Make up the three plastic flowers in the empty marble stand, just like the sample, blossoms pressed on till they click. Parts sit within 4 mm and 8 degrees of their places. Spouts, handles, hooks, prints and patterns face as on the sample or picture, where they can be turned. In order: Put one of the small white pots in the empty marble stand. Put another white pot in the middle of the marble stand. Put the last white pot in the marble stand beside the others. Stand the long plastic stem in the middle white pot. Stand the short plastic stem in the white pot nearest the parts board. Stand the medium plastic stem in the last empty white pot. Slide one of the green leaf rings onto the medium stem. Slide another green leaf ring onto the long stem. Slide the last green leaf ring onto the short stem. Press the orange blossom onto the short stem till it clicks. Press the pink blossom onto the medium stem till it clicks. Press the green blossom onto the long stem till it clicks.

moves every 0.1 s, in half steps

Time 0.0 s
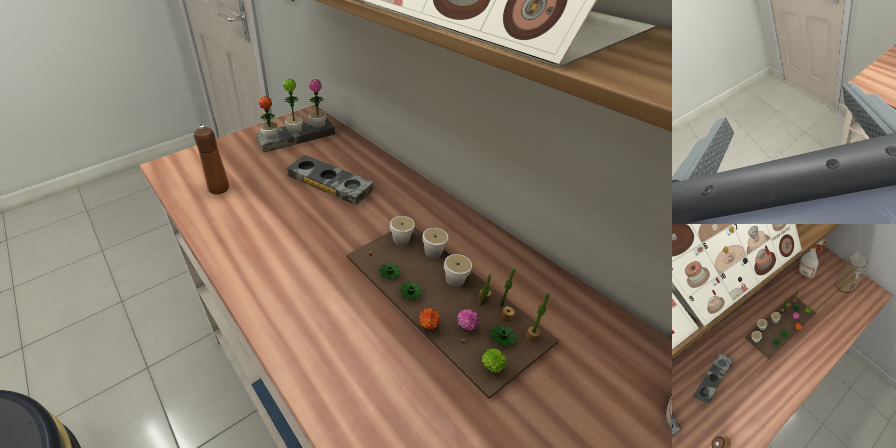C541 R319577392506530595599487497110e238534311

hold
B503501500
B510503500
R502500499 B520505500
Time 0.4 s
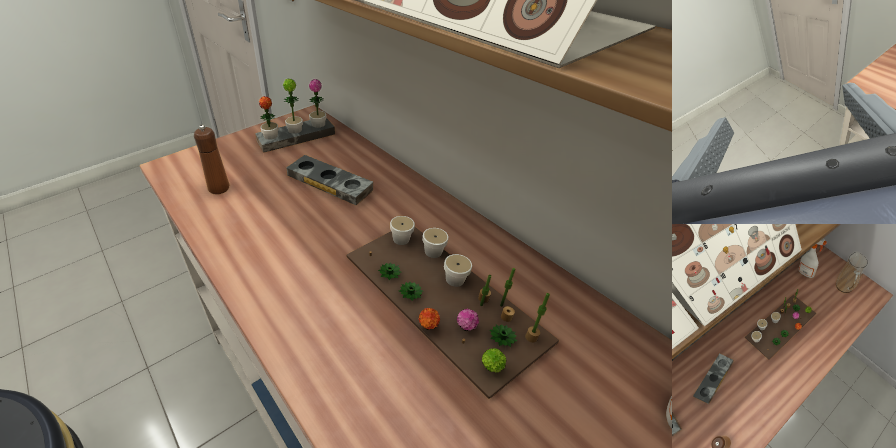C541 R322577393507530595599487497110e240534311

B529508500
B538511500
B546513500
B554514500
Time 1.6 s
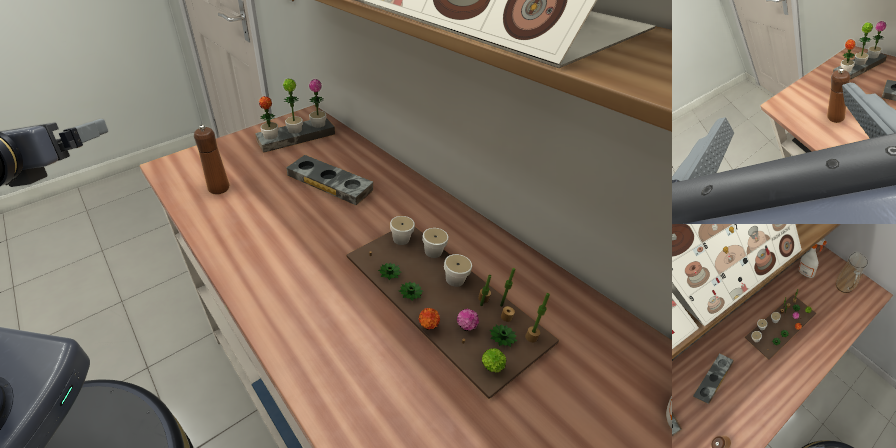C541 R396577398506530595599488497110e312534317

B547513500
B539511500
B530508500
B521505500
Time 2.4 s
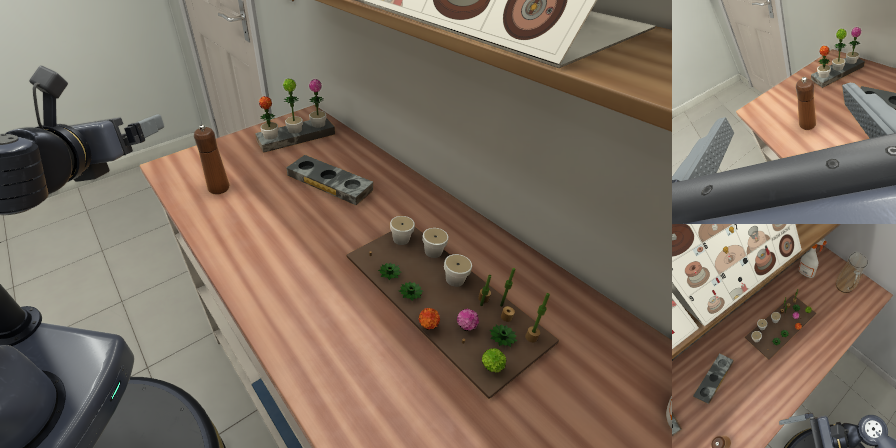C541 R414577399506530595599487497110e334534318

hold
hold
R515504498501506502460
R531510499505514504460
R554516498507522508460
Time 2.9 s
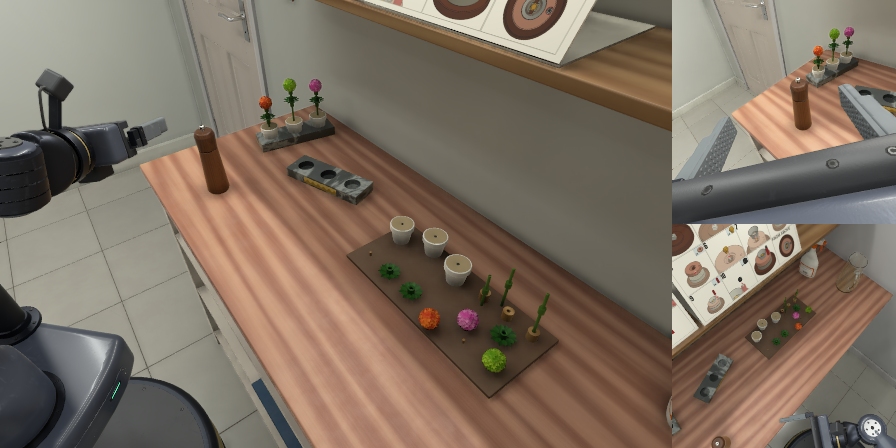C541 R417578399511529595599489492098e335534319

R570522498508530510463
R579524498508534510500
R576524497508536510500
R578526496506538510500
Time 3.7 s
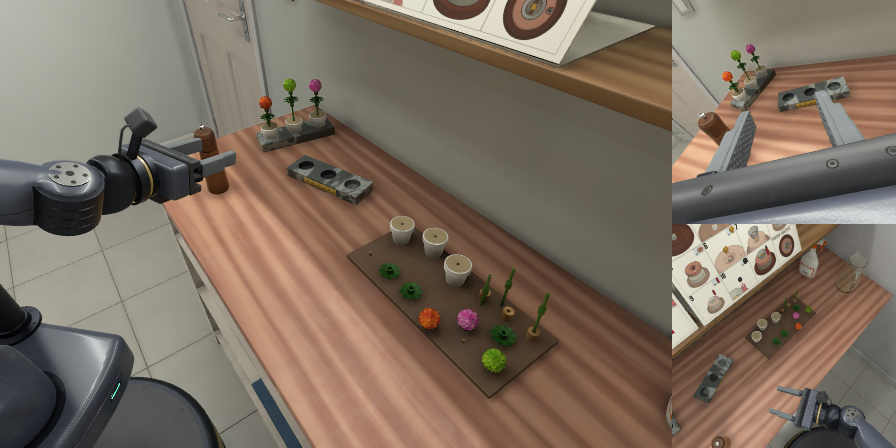C541 R450590398553527580583505444061e352530323

R571524492498536513500
R569526492497536511500
R567526493495534512500
R569528492489534513500
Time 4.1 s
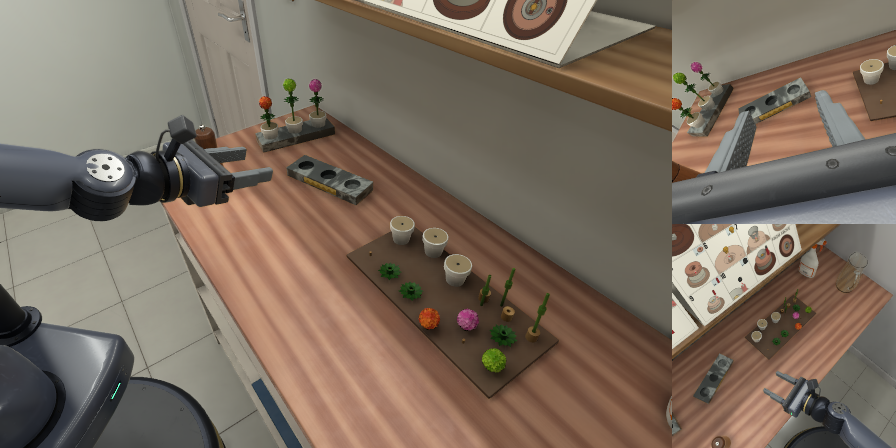C541 R463595397567534566567509427061e361529327

R568528490483532510500
R568528490479530507500
R568526490479528507500
R568524490483530510500
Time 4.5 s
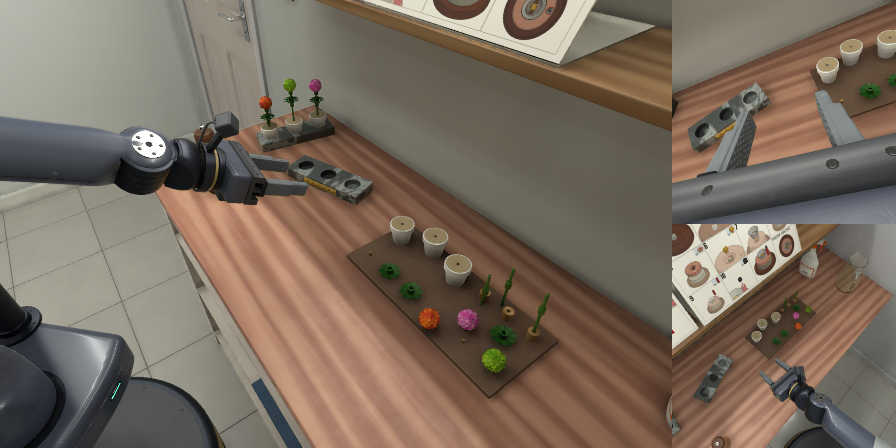C541 R480602396578548541546501411061e372530333

R568526490489532513500
R566528491494532515500
R568528490495534516500
R570530491498534517500
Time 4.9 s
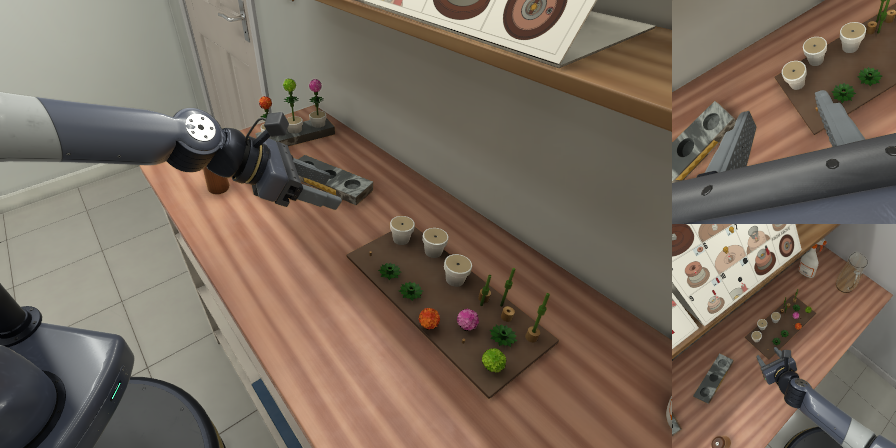C541 R494609394579559518523499403061e386533342

R573534492500530516500
R576536492500520512500
R573538496500510504500
R555530499501504502500
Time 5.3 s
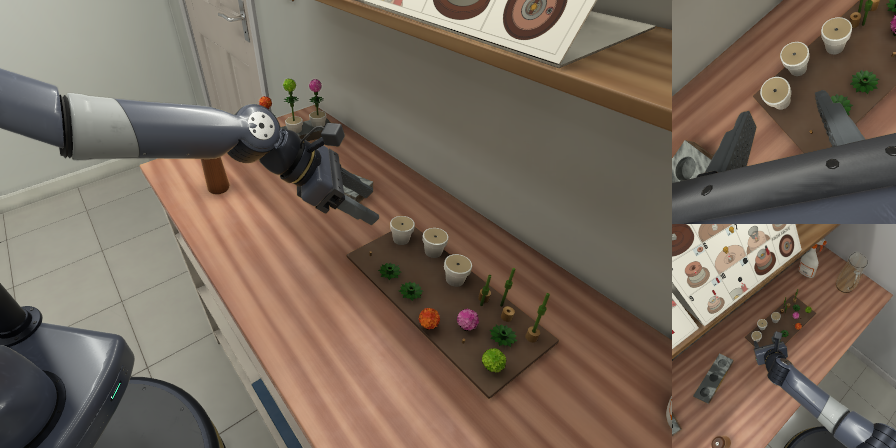C541 R510617393575566505507500400061e401541350

R534520499
R515508498
hold
hold
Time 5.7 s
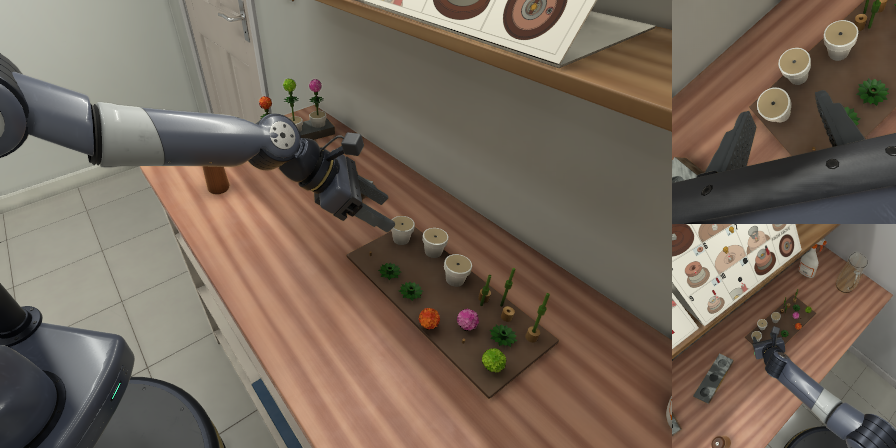C541 R515620393575566505507500400061e405543352

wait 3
R497496499
R496496497
hold
hold
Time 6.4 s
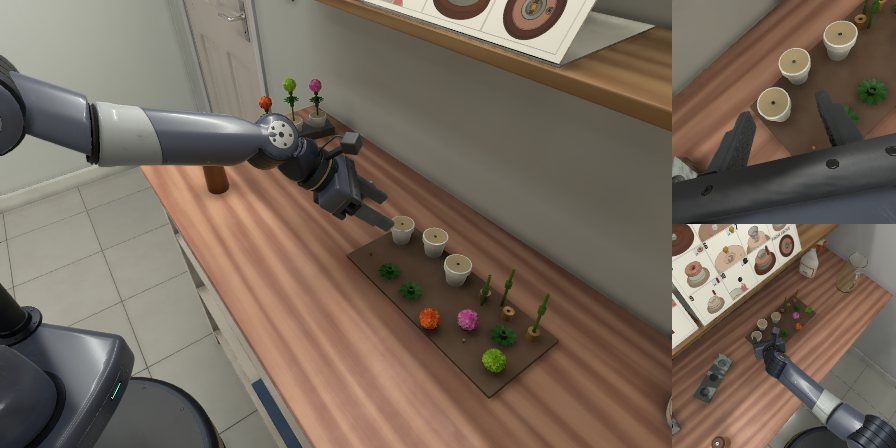C541 R515620393575566505507500400061e405543351

hold
R489490501500502500500
R481484503500506500500
R483486503499508498500
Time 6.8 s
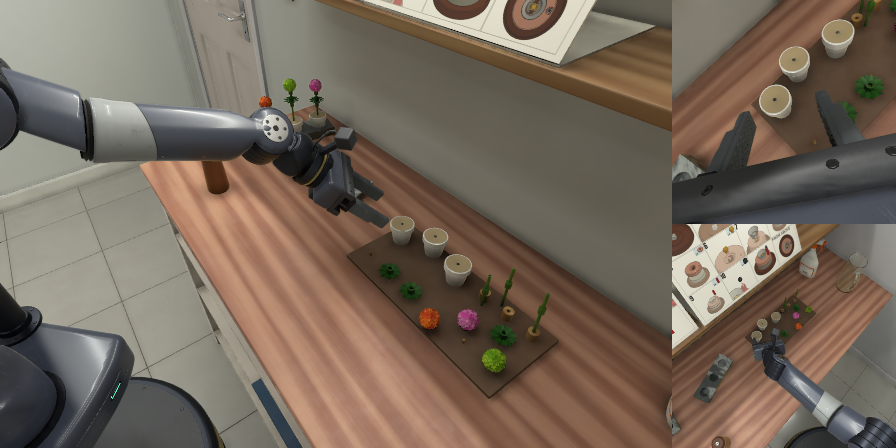C541 R513618394575566504505500400061e403542351

R497496502499510498500
R509506500500510500500
R515512498
R512510498500504500500
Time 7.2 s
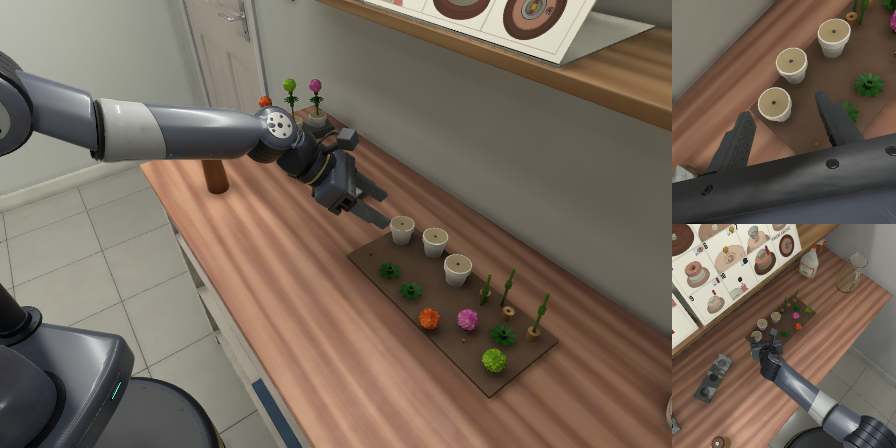C541 R515620394575566499498500400061e405544353

hold
hold
hold
R487490498
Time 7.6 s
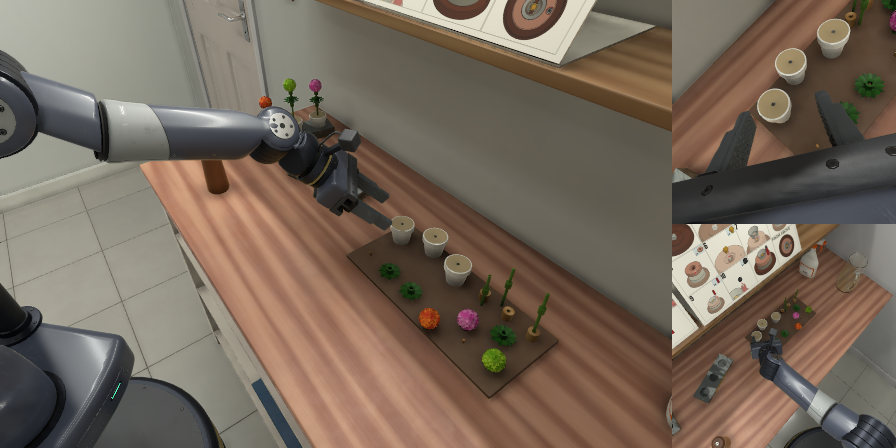C541 R515620394575566498497499400061e406544354

R481482499
R486484499
R495496498
R508506498
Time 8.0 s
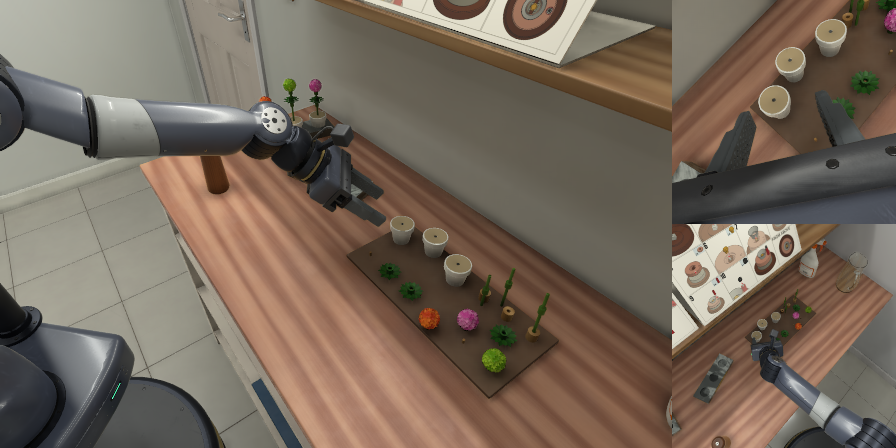C541 R512618394575566498498500400061e403543353

R515512498502498499500
R512510498
R503502498500500500500
R499498498
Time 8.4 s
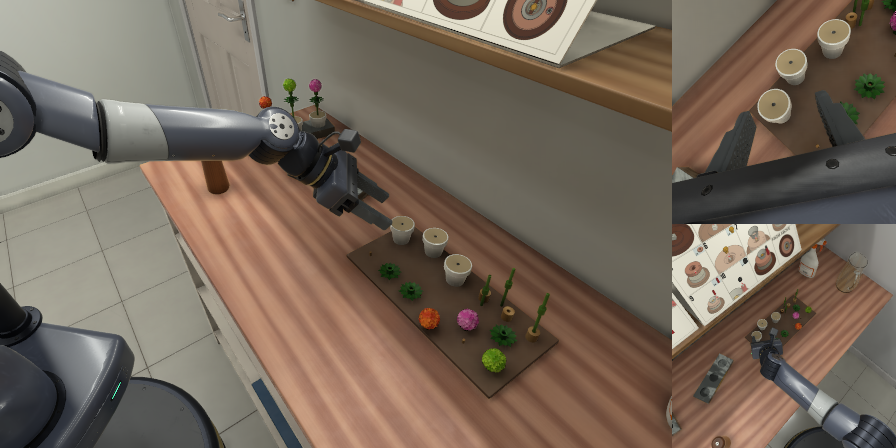C541 R515620394575566498498500400061e406544354

hold
R497498499
R488490500
R481484499
R486486499
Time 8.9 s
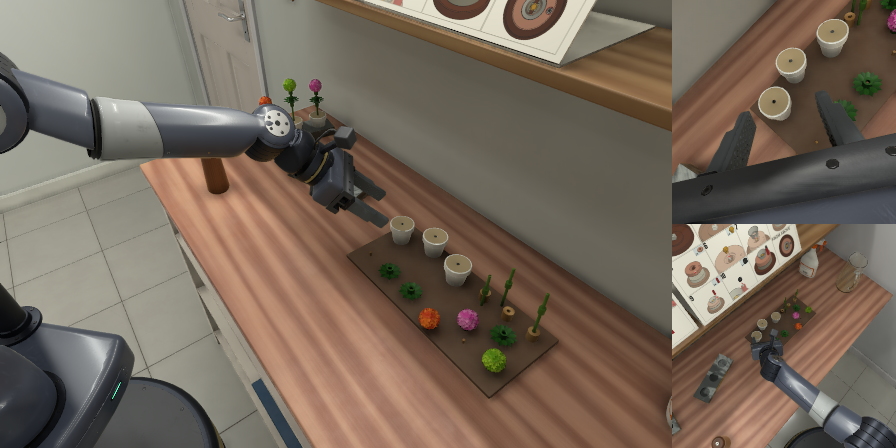C541 R513618394575566498498500400061e404543353

R496496497
R508506498
R515512498
R511510499
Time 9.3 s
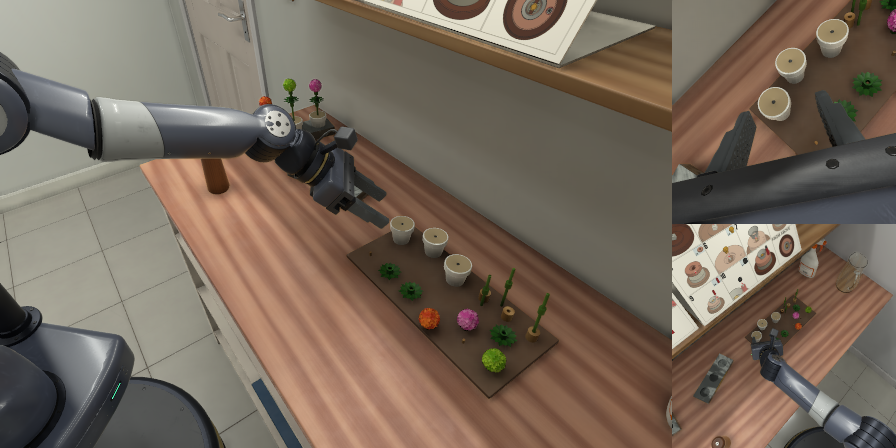C541 R514619394575566498498500400061e405544353

R503502498
hold
hold
R490492499
R481484499
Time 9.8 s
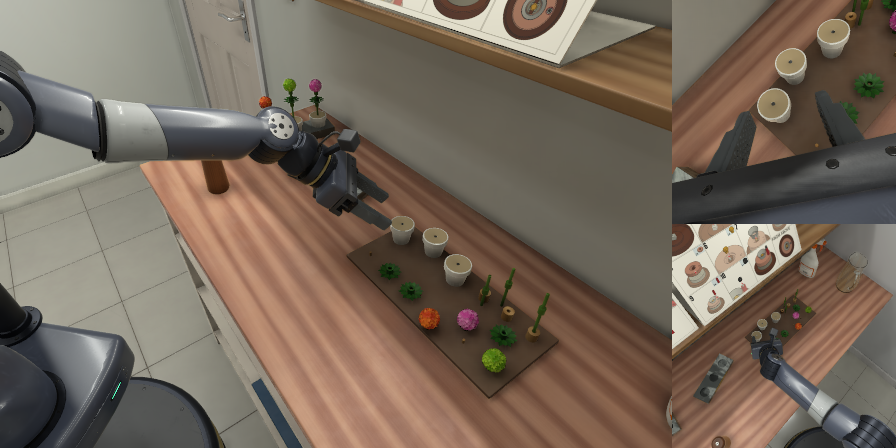C541 R514619394575566498498500400061e405544353

R484486500
R496496500
R509506500
R515512498
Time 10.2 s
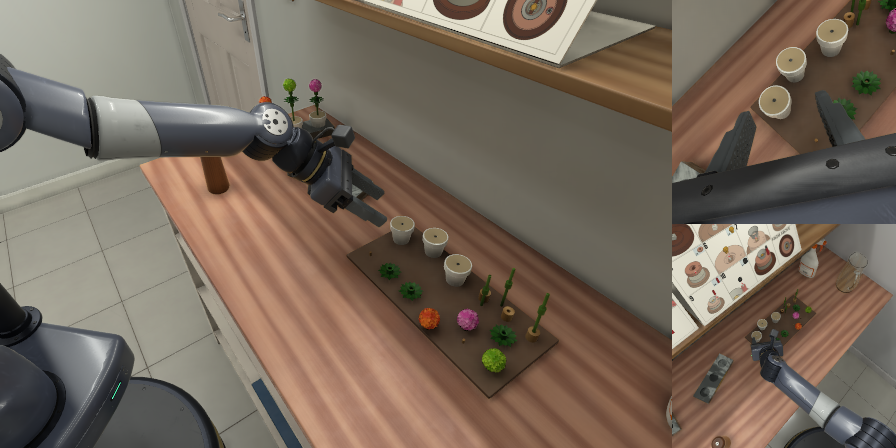C541 R513618394575566498498500400061e404543353

R510510497
R503502498
hold
hold
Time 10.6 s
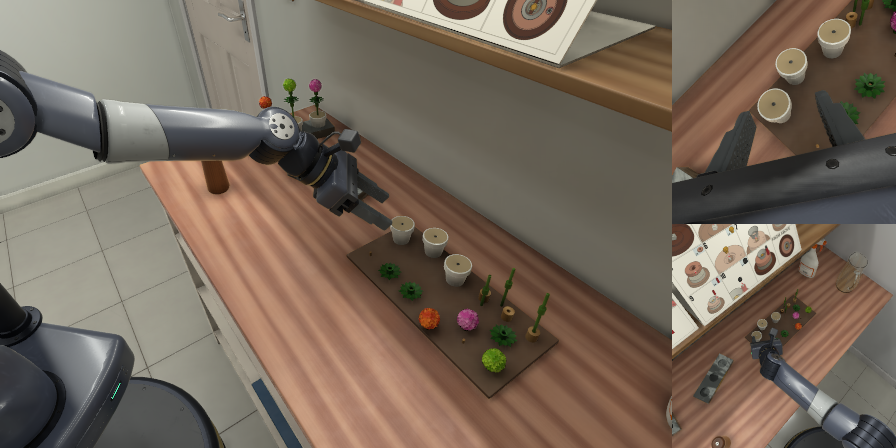C541 R515620394575566498498500400061e406544354

R489490497
R481484499
R484486500
R495496498
